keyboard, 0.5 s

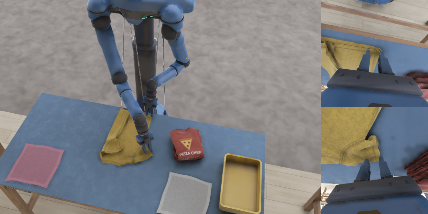R -54 1651 1031, 20 91 -36, 87 0 49, 28. L -52 1661 1327, -7 95 -30, 98 0 -22, 26. Base. Camera 1691, 1 77 64, 100 -1 0

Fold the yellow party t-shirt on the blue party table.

R> a2 f21 s4 L> a1 f9 s1 q1
